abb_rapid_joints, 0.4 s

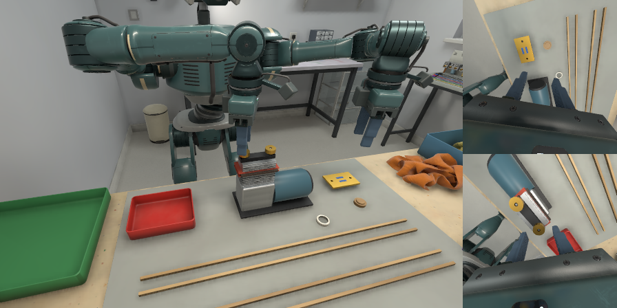R joints 106 10 -93 82 -74 92 8, 454 22 1016, -1 2 -100, 91 -42 -1, 50. L joints 106 55 -94 91 99 -99 -78, 485 312 1017, 0 1 -100, 91 -42 -1, 50. Torso joints 347. Base. Camera 869 -106 1279, -81 19 -56, 23 97 0
T_ROB_R: MoveAbsJ [106.1,9.6,-92.6,82.3,-73.7,91.5,7.7], vmax, fine, tool0;
T_ROB_R: g_MoveTo 49.7;
T_ROB_L: MoveAbsJ [106.4,55.0,-94.4,91.2,99.4,-99.4,-78.0], vmax, fine, tool0;
T_ROB_L: g_MoveTo 50.5;
Set_torso [347.3];
Set_base [0.0,0.0,0.0];

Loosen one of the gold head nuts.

T_ROB_R: MoveAbsJ [104.1,9.6,-94.0,83.4,-75.4,89.4,8.7], vmax, fine, tool0;
T_ROB_R: g_MoveTo 13.7;
T_ROB_L: MoveAbsJ [105.8,55.2,-93.3,91.5,98.9,-99.6,-127.9], vmax, fine, tool0;
Set_base [-0.1,0.0,0.0];
